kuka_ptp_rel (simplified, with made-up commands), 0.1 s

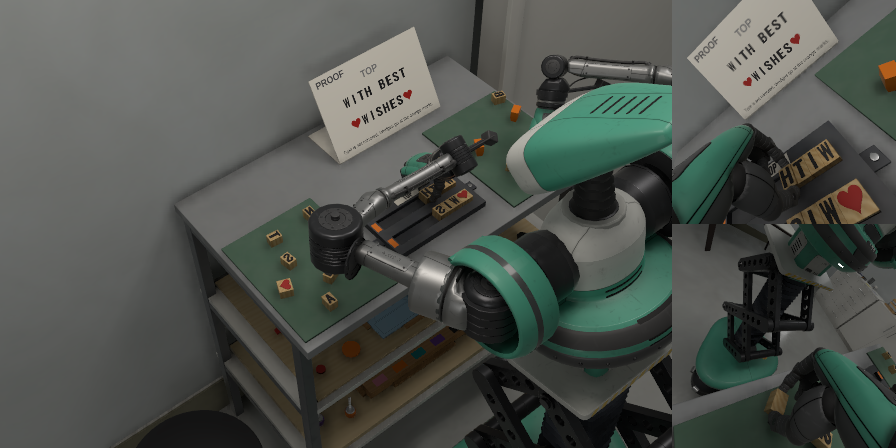R joints 87 75 -87 108 121 -90 -101, 364 -278 878, 0 -1 -100, -67 74 0, 12, tips 15 27 124, 16 64 125, 6 44 72, -10 40 64, -21 39 58. L joints 96 25 -96 112 47 -83 91, 478 -25 881, 0 0 -100, -100 2 0, 13, tips 16 -28 124, 16 -65 125, 7 -45 63, -10 -43 56, -22 -42 51. Torso joints 217. Base. Camera -522 901 2315, 55 -38 -75, -61 -79 -5

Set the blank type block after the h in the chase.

R: GRIP(0.0)
R: SET_middle({middle_x 0.0, middle_y 0.1, middle_z -1.1})
R: SET_ring({ring_x 0.0, ring_y 0.0, ring_z -1.1})
R: SET_little({little_x 0.0, little_y 0.0, little_z -0.9})
L: GRIP(0.0)
